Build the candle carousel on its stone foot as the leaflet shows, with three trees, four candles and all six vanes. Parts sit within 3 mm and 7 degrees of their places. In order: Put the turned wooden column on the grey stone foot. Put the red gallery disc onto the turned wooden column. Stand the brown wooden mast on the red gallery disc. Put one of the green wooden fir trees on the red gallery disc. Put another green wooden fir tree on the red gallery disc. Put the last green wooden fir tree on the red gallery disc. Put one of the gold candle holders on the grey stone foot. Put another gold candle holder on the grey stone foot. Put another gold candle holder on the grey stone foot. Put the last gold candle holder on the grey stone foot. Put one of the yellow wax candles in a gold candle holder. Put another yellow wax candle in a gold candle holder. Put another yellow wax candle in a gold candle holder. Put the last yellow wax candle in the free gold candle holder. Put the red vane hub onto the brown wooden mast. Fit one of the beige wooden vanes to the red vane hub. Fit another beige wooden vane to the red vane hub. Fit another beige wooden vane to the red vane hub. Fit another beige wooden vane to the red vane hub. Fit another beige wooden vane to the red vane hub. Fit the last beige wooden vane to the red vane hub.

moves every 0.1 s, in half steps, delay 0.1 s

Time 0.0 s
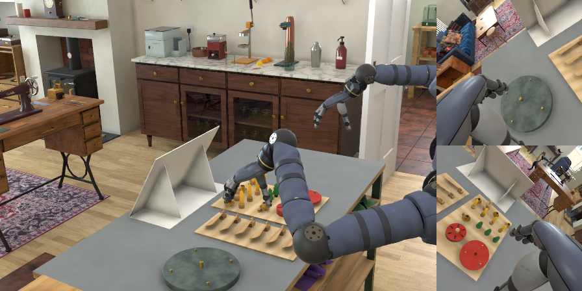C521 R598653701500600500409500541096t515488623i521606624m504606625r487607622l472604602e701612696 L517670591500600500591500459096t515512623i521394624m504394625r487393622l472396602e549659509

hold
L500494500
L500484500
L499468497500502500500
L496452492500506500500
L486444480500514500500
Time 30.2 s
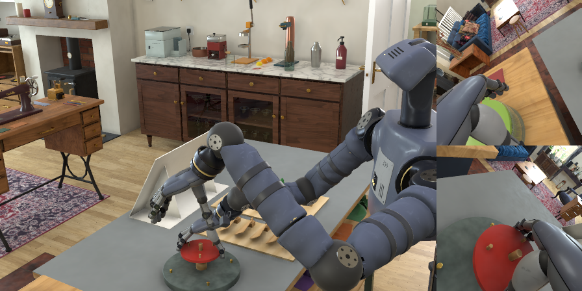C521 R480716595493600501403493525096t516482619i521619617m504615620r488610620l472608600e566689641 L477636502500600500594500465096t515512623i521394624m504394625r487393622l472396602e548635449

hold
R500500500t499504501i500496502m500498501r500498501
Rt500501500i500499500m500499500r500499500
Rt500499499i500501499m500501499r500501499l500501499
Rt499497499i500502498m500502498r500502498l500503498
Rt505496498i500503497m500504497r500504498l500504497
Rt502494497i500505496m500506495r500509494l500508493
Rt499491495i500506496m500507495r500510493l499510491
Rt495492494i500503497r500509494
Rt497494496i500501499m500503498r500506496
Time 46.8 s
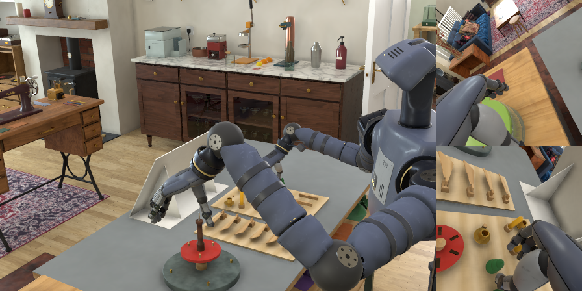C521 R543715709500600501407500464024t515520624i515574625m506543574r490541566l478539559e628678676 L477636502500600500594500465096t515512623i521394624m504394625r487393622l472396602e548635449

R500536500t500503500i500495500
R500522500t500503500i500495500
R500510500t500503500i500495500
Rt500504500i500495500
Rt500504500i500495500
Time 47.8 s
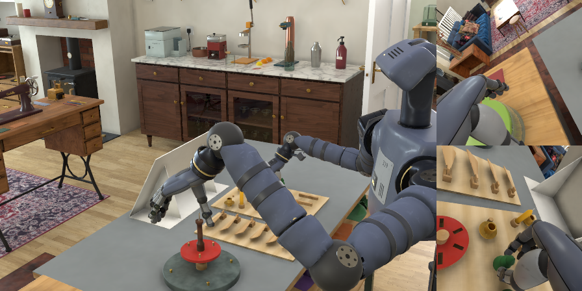C521 R542722709500600501407500464010t515528625i516562626m506543574r490541566l478539559e627680675 L477636502500600500594500465096t515512623i521394624m504394625r487393622l472396602e548635449

R501478498t501511497i502490496r500500497
R499464491m500500497l501501497
R497452478t501512497i502490497m500500497r500500497
R494442451t501512497m500500497r500500497l501500498
R491436426500496500500i501489497m500500497l500500498
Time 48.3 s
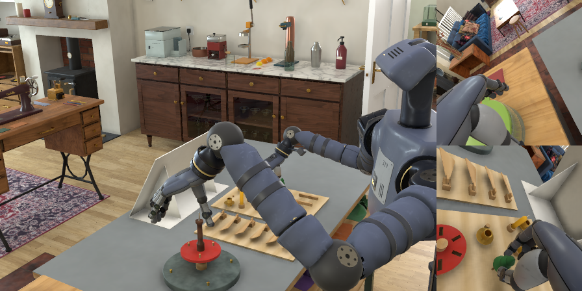C521 R542715707500600501407500464009t515528624i516560625m506544570r490541562l479540556e628679676 L477636502500600500594500465096t515512623i521394624m504394625r487393622l472396602e548635449

R485434401498492499500t501513497i501488496m500500497r500500497l500500498
R481436389498490499500t501514496i501486495m500500497l500500498
R479438384500490500500i502486495m500500497r500501497l500501498
R477440381500488500500m500500497l500501498
R473440382498488499500r500501498l500501498
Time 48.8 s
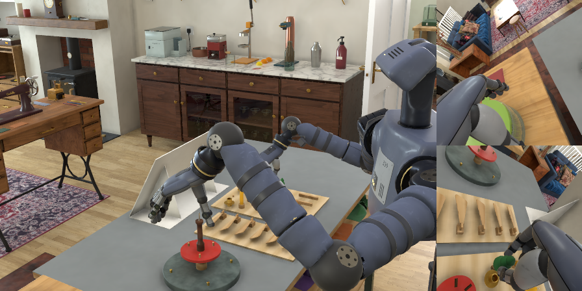C521 R537697679500600501410500457008t515529624i516560625m506544565r490541558l478540553e629677677 L477636502500600500594500465096t515512623i521394624m504394625r487393622l472396602e548635449

R468442382498488499500m500501498r500501499
R462442382497488501500
R458444382497488501500
R456448392497488501500r500501499l500501500
R455452403497490501500
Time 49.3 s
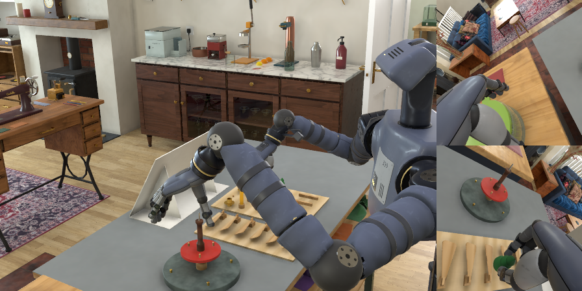C521 R528682647500600501415501447009t515529624i516560625m506545563r490542556l478541551e611667685 L477636502500600500594500465096t515512623i521394624m504394625r487393622l472396602e548635449

R454458411497492501500e402464507
R452462416499492502500e391502477
R447464417499490502500e382522455
R435464408497490501500e373520439
R426466399497488501500e370512425
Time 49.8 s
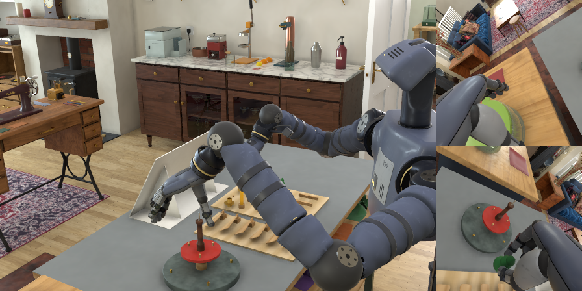C521 R517672627500600501419500441009t515529624i516560625m506545563r490543556l478542551e589665682 L477636502500600500594500465096t515512623i521394624m504394625r487393622l472396602e548635449

R419474396499488502500e376504414
R414484396500488500500
R413504400500488500500
R413526405499488502500
R423558419499490504500
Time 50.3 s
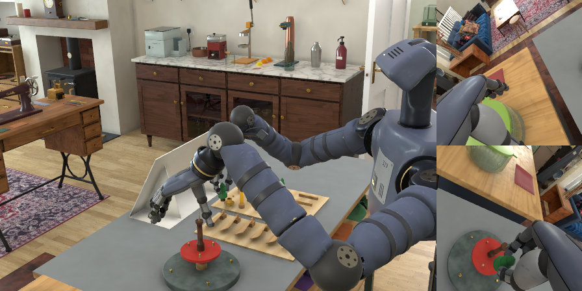C521 R492668597501600501427501432009t515529624i516560625m506545563r490543556l478542551e554666656 L477637502500600500594500465096t515512623i521394624m504394625r487393622l472396602e548635449

R434584436499490504500
R454598458499492502500
R473596475499496502500
R489584490499498502500
R496570499
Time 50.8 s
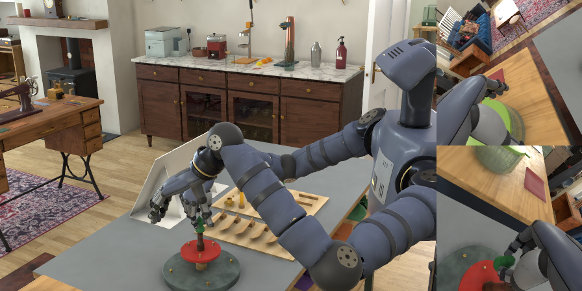C521 R479689584500600501432501427009t515529624i516560625m506545563r490543556l478542551e553673646 L477637502500600500594500465096t515512623i521394624m504394625r487393622l472396602e548635449

R498548499
R499530502
R499514502
hold
hold
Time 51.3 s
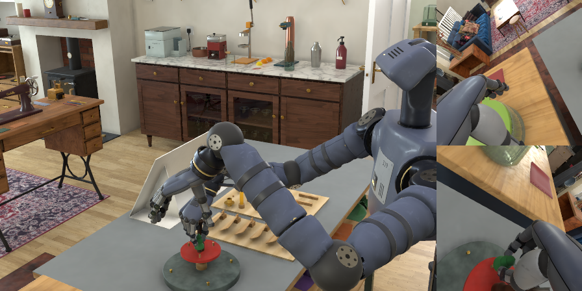C521 R479699584499600501432500426009t515529624i516560625m506545563r490543556l478542551e555676646 L477636502500600500594500465096t515512623i521394624m504394625r487393622l472396602e548635449

hold
R503504499
R503512497
R503518499
R502520501
R500516500
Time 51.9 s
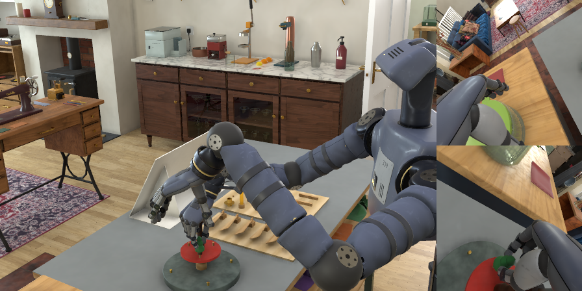C521 R479702583499600501432500426009t515529624i516560625m506545563r490543556l478542551e556677646 L477636502500600500594500465096t515512623i521394624m504394625r487393622l472396602e548635449

R500512500
R501508498
hold
hold
hold
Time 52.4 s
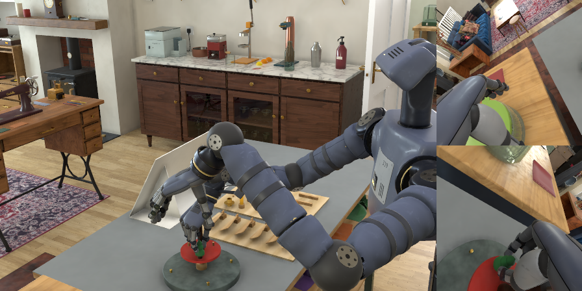C521 R479704583499600501432500426009t515529624i516560625m506545563r490543556l478542551e557678646 L477636502500600500594500465096t515512623i521394624m504394625r487393622l472396602e548635449

Rt501507498i501493498
R499498502t500499500i500499500
Rt500499500i500502500
Rt500498500i500503500
Rt500497500i500504500
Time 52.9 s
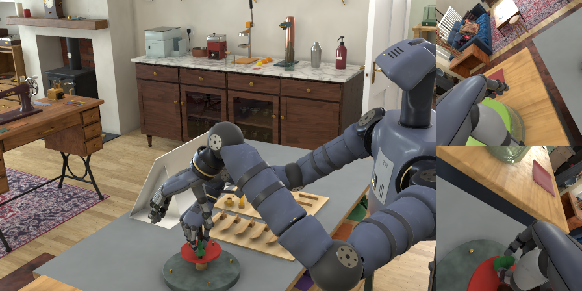C521 R479704583499600501432500426012t515527624i516562626m506545563r490543556l478542551e556678646 L477636502500600500594500465096t515512623i521394624m504394625r487393622l472396602e548635449

Rt500493500i499509500m500500502r500499502l500499501
Rt501500500i499503500m500497504r500497503l501498505
R502492501t500494500i500509500m500500505r500498506l500499503
R502480501t500494500i500508500m500500504r500499504l501499505
R500462500m500502505l501499504
